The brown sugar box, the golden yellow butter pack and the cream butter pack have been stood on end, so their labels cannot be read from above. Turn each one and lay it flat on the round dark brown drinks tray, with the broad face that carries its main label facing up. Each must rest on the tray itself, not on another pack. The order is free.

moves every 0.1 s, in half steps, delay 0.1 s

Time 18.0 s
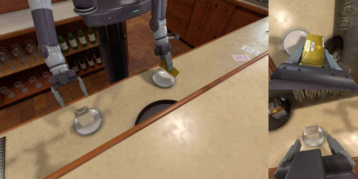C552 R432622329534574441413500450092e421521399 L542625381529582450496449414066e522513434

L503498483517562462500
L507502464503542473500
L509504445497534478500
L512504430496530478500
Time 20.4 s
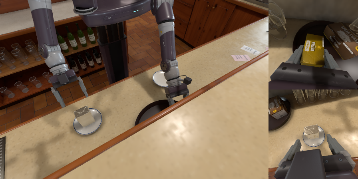C552 R432622329534574441413500450092e421521400 L552640321526559423405500468066e528561417

L501518494
L500516502
L501510504498500500510
L501502504500500500508
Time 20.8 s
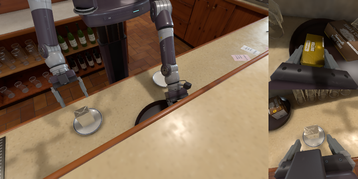C552 R432622329534574441413500450092e421521400 L552644319525558423405500469073e528567418

L501500504500500500500
hold
hold
hold
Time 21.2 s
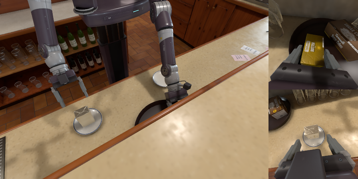C552 R432622329534574441413500450092e421521400 L552644319525558423405500469074e528568418

hold
L499496504
hold
hold
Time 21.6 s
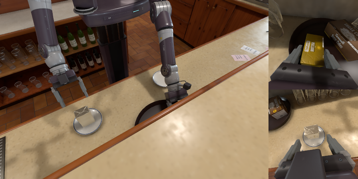C552 R432622329534574441413500450092e421521400 L552644319525558423405500469074e528568418

hold
hold
hold
L501496506
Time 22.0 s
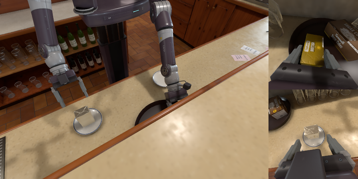C552 R432622329534574441413500450092e421521400 L552644319525558423405500469074e528568418

hold
hold
hold
R512516489 L499482513
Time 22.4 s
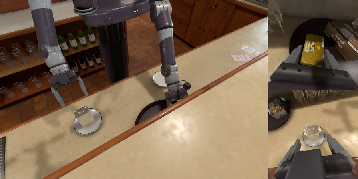C552 R432622329534574441413500450092e421521400 L552644320525558423405500469074e528567418

R521534475 L493464526
R526544466 L490446541
R525546464 L489436555502500500520
R522540469 L498436568507494503500
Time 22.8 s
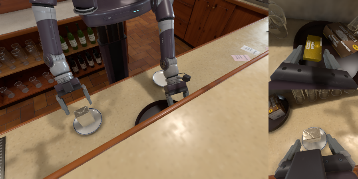C552 R437632321534574442414500450092e423531393 L550634328525558423405500469082e528549419

R516532478500500500488 L510442576511490506500
R511520485 L520446584511488506500
R509510492498500500460 L526452586513486505500e510420537
R506502499498500500460 L533458587514486507500
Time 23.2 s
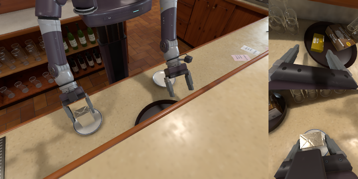C552 R439637317534574442414500449066e424537390 L553622345529565430408499461094e529529425

R502500502500500500490 L534464585514486507500
R500500502500500500490 L537468578513486505500
R501500504500500500490 L533474571513486505500
L529480559513486505500
